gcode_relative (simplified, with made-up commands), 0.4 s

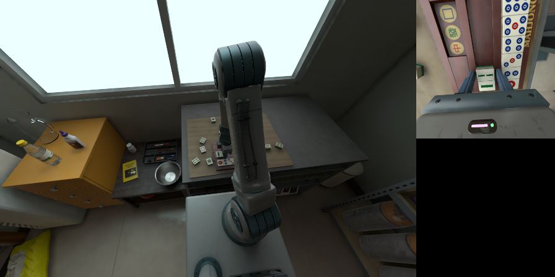R 412 5 38, 0 1 -100, -100 -2 0, 49. Base. Camera -2 142 735, 61 -7 -79, -11 -99 0

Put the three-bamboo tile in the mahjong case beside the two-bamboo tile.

G91 G1 X0.1 Y0.0 Z6.2 A0.0 B0.0 C0.0 S53.8
